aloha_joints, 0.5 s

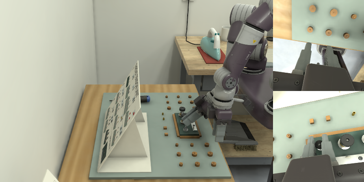R joints -56 34 23 118 59 -43 -5, 387 64 73, 72 2 -70, 2 -100 -1, 17. L joints 13 -4 37 123 0 24 -13, 303 247 123, 0 0 -100, 0 -100 0, 32. Torso joints 704. Base. Camera 604 1219 781, -1 -90 -44, -100 1 0
[0.228, -0.064, 0.642, 2.142, -0.007, 0.416, -0.226, 0.34, -0.979, 0.596, 0.404, 2.057, 1.028, -0.755, -0.090, 0.18, 0.704, 0.000, 0.000, 0.000]

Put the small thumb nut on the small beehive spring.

[0.228, -0.064, 0.642, 2.142, -0.007, 0.416, -0.226, 0.34, -0.978, 0.619, 0.421, 2.040, 1.005, -0.766, -0.061, 0.10, 0.704, 0.000, 0.000, 0.000]
